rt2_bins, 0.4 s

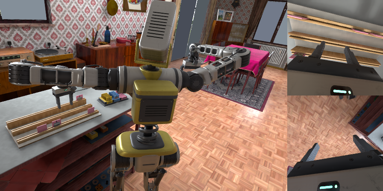R 350 -356 270, 0 0 -100, 0 100 0, 110. L 269 432 109, 1 0 -100, -58 82 -1, 62. Base. Camera -728 207 684, 87 -21 -44, -19 -98 10

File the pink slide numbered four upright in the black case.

0 128 128 128 128 128 128 0 66 176 127 128 129 131 110 128 128 128
